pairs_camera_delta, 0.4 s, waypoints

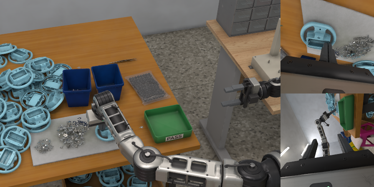R 324 14 1760, -96 17 -24, -3 74 67, 60. L -143 123 1745, -11 47 88, -96 20 -22, 1. Camera 1304, 3 -75 -66

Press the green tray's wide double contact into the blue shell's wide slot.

R: position x=+0 y=+0 z=+0 | L: position x=+4 y=+0 z=+2 rotation rx=-2.8 ry=-7.4 rz=+5.2 grip=-1
